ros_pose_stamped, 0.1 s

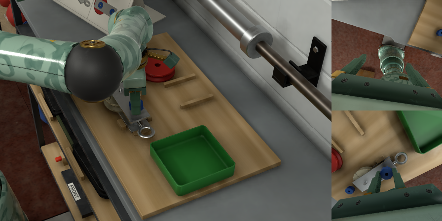R 439 -282 78, 3 1 -100, -41 -91 -2, 31. L 316 146 201, 0 0 -100, 0 -100 0, 110. Camera 14 -1127 909, 38 64 -67, 86 -50 2
right_pose: {position: {x: 0.4392, y: -0.2824, z: 0.0785}, orientation: {x: -0.978, y: 0.209, z: -0.014, w: 0.007}}
right_gripper: {position: 0.0306}
left_pose: {position: {x: 0.3156, y: 0.1459, z: 0.2015}, orientation: {x: -1.000, y: 0.000, z: 0.001, w: 0.000}}
left_gripper: {position: 0.1100}

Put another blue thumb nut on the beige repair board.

right_pose: {position: {x: 0.4490, y: -0.2892, z: 0.0964}, orientation: {x: -0.971, y: 0.238, z: -0.014, w: 0.007}}
right_gripper: {position: 0.0004}
left_pose: {position: {x: 0.3157, y: 0.1457, z: 0.2014}, orientation: {x: -1.000, y: 0.000, z: 0.000, w: 0.000}}
